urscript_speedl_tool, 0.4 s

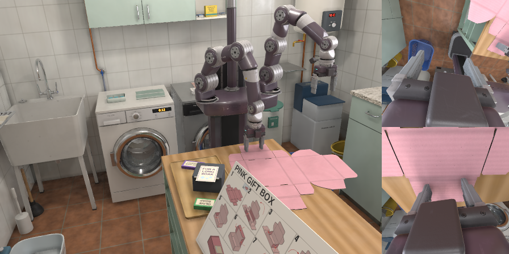R 278 731 1398, -1 100 5, -97 0 -23, 71. L 629 467 1473, 0 100 0, -97 0 -23, 94. Base. Camera 746, -2 39 92, 100 6 0

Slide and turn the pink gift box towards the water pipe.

speedl(in_tool([0.102, 0.065, -0.141, -0.08, 0.12, -0.39]), a=5) # right
rq_move(160) # right
speedl(in_tool([0.168, 0.165, 0.101, 0.04, 0.16, 0.57]), a=5) # left
rq_move(155) # left
set_base([0.000, 0.000, 0.000])
